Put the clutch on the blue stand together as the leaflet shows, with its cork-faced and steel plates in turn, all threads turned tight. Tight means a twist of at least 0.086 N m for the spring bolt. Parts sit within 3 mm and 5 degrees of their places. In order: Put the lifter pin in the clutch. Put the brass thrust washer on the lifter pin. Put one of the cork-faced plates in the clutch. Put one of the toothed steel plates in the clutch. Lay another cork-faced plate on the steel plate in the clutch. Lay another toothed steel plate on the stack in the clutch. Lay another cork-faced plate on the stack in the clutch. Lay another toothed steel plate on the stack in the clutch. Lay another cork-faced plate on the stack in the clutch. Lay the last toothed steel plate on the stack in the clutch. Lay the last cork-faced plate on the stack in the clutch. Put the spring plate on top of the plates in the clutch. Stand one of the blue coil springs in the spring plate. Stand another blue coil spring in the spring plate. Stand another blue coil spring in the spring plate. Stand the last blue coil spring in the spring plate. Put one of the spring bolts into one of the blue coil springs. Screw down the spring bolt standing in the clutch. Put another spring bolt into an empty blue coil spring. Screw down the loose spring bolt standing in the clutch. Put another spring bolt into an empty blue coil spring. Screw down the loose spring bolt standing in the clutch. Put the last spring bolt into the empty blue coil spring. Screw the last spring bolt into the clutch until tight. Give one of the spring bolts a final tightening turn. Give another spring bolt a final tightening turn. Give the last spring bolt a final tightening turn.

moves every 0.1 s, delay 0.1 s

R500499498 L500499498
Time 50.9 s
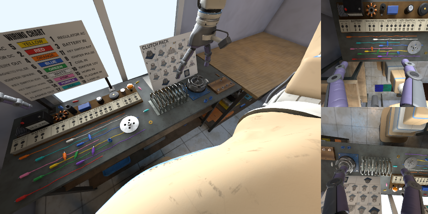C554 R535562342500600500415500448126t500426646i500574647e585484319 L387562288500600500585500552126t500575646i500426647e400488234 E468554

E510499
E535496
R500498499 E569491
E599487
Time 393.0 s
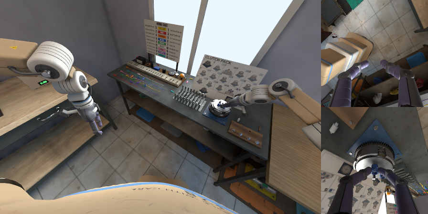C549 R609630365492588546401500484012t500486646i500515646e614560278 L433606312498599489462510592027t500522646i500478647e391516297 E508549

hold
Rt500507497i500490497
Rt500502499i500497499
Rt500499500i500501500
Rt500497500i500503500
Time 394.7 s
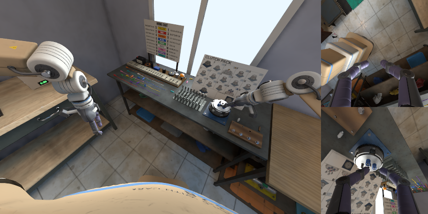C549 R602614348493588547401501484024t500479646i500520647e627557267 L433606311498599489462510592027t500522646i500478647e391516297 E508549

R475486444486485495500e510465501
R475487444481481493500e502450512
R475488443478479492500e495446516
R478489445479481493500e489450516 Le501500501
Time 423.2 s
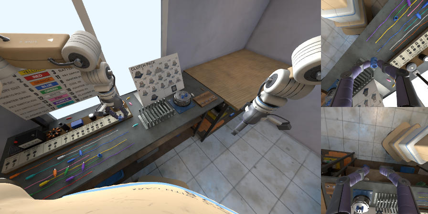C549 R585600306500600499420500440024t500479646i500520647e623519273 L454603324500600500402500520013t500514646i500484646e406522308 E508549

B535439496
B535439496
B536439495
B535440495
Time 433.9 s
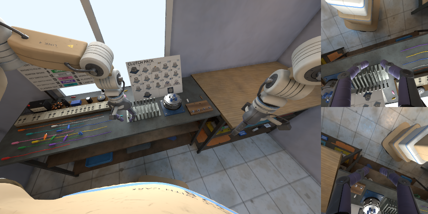C549 R585600306500600499420500440024t500479646i500520647e623519273 L460609326500600500400500500027t500522646i500478646e412517309 E508549

L458515500
L447519501
L440522500
L440522500e462512479
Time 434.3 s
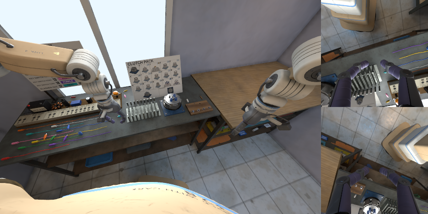C549 R585600306500600499420500440024t500479646i500520647e623519273 L441617326500600499400500500027t500522646i500478646e396523303 E508549

L441523501e465515478
L442522501e468521477
L442521501e470522476
L442521500e476519478
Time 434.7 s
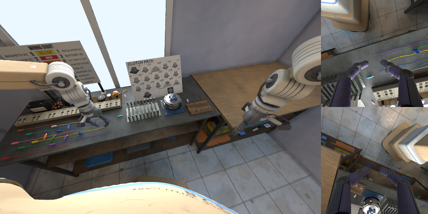C549 R585599306500600499420500440024t500479646i500520647e623519273 L416627327501600499400501500027t500522646i500478646e381530292 E508549

L441521500
L442521501
L445520501
L450518500
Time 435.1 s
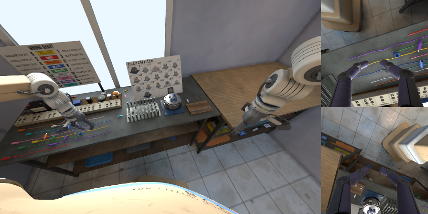C549 R585600306500600499420500440024t500479646i500520647e624520273 L390637327501600499400501500027t500522646i500478646e375537285 E508549

L463513500
L476508500
L488504500
hold
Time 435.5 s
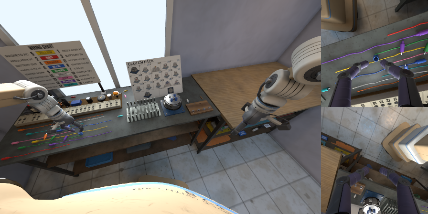C549 R585600306500600499420500440024t500479646i500520647e624519273 L376643328500600499400500500027t500522646i500478646e375539284 E508549

hold
hold
hold
hold
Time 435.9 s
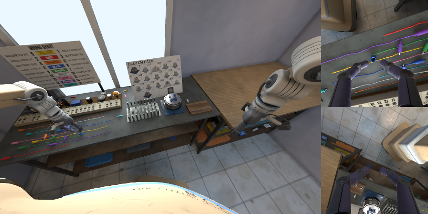C549 R585600306500600499420500440024t500479646i500520647e624519273 L375643328500600500400500500027t500522646i500478646e375539284 E508549

hold
L502497499
hold
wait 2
L502508500
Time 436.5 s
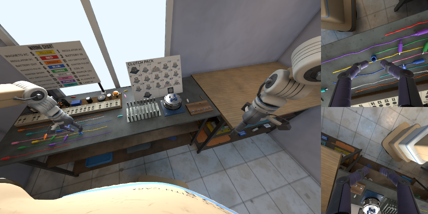C549 R585600306500600499420500440024t500479646i500520647e624519273 L376643328500600500400500500027t500522646i500478646e375539284 E508549

L503516501
L503519501
L502517500t500495500i500505500
L501510498
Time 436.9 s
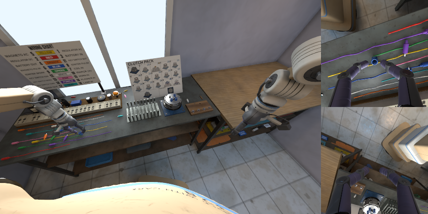C549 R585600306500600499420500440024t500479646i500520647e623519273 L376651329500600499400500500026t500521646i500479646e378544287 E508549

Lt500495500
Lt500495500i500505500
Lt500495500i500505500
Lt500495500i500505500
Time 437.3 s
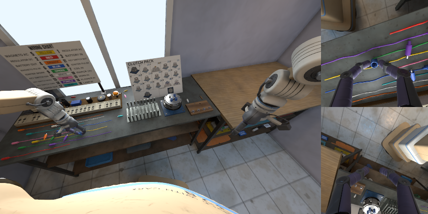C549 R585600306500600500420500440024t500479646i500520647e624519273 L376652329500600500400500500014t500515646i500484647e378544287 E508549

Lt500498499i500503499
L500498499t500495497i500508496
Lt500492496i500513494
Lt500491496
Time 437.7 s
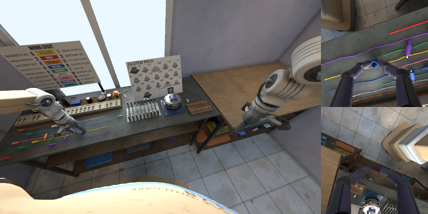C549 R585600306500600499420500440024t500479646i500520647e624519273 L376652329500600500400500500012t500514646i500486646e378544287 E508549

L501497499
L501494499
L501491499
L501489499
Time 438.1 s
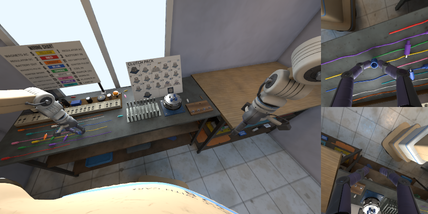C549 R585600306500600499420500440024t500479646i500520647e624519273 L376650329500600500400500500011t500514646i500486646e377543287 E508549

L502487499500501500500
L508483498500506500500
L516478496500514500500
L531473494500528500500
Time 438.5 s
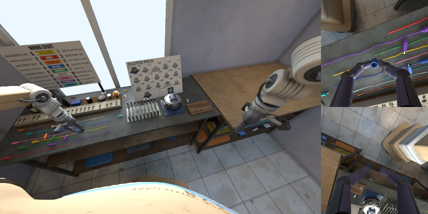C549 R585600306500600499420500440024t500479646i500520647e624519273 L380644328500600500401500510011t500514646i500486646e376539285 E508549

L544469493500540500500
L552467492500547500500
L555467491499549500500
L554467491499549500500
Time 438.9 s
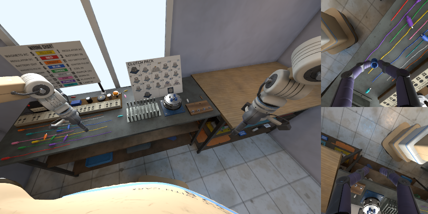C549 R585600306500600499420500440024t500479646i500520647e623519273 L400630325500600501427499569011t500514646i500486646e376533286 E508549

L554467492499549500500
L554467492499549500500e522477522
L553468491499547500500
L545472492499541500500
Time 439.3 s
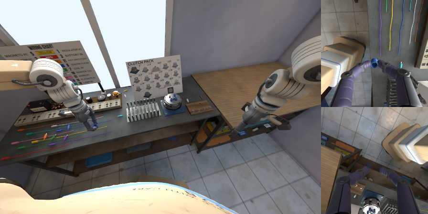C549 R585599306500600499420500440024t500479646i500520647e623519273 L422617322499600501490499599011t500514646i500486646e384524293 E508549

L538476493499534500500
L528482495499525499500
L519488496499517499500
L509494497499509499500
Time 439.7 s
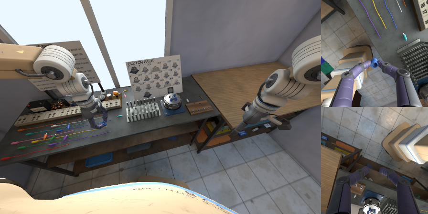C549 R585599306500600499420500440024t500479646i500520647e623519273 L434609321500600500529500596011t500514646i500486646e391519298 E508549

L503497498
hold
hold
hold
hold
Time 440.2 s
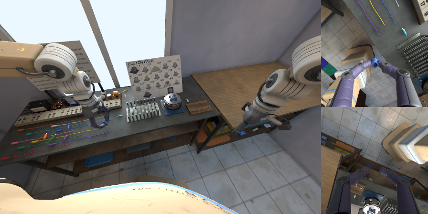C549 R585599306500600499420500440024t500479646i500520647e623519273 L435609320500600500532500595011t500514646i500486646e391518298 E508549

L500499499
L499499499
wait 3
B502498498
B508493493
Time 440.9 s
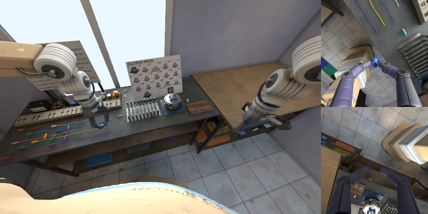C549 R585599306500600499420500440024t500479646i500520647e624519273 L435609320500600500532500595011t500514646i500486646e391519299 E508549

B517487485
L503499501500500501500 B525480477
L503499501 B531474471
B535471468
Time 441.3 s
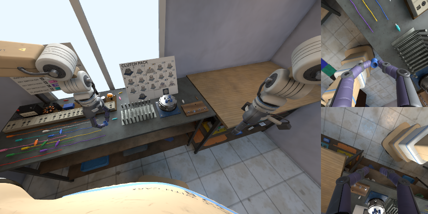C549 R585599307500600499420500440024t500479646i500520647e626520274 L436609321500600500532500595011t500514646i500486646e395518302 E508549

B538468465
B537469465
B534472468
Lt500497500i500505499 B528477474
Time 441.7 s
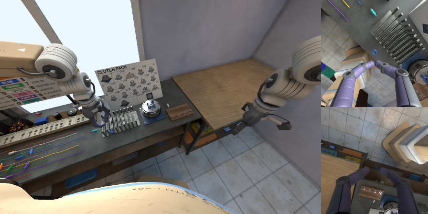C549 R584600306500600499420500440024t500479646i500520647e625519273 L435609320500600500532500595000t500508643i500494643e393518301 E508549

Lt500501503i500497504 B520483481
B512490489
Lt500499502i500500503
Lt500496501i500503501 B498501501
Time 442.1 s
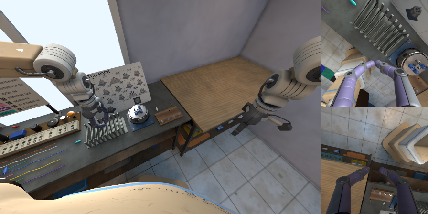C549 R584599305500600500420500440024t500479646i500520647e622519272 L434609320499600500532500595001t500509646i500491646e390518297 E508549

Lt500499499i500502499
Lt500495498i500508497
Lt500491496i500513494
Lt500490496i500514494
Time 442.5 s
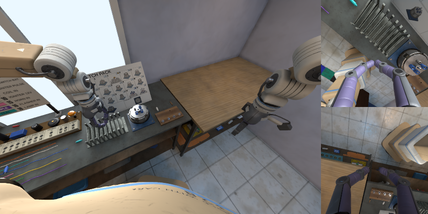C549 R585599306500600500420500440024t500479646i500520647e624519273 L435609321500600500532500595000t500507646i500494646e392519299 E508549

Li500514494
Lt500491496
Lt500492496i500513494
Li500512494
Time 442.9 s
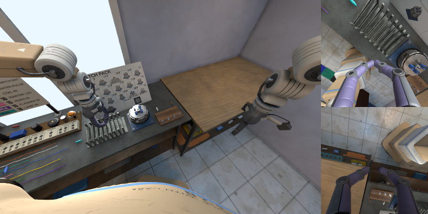C549 R585599306500600499420500440024t500479646i500520647e623519273 L435609320500600500532500595000t500505646i500494647e391518298 E508549

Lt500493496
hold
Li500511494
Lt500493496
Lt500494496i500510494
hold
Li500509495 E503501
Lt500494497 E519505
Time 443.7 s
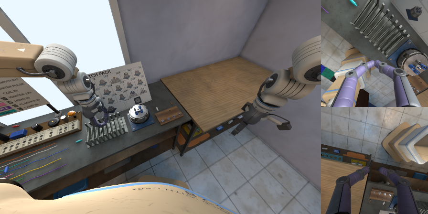C549 R585599306500600499420500440024t500479646i500520647e623519273 L435609321500600500532500595000t500506645i500494645e391518299 E508549

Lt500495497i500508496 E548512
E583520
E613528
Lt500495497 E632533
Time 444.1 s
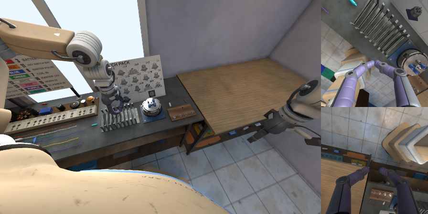C553 R603598281500600499406500465024t500479646i500520647e630518238 L463608337500600500557500582000t500507644i500494645e415517329 E524553

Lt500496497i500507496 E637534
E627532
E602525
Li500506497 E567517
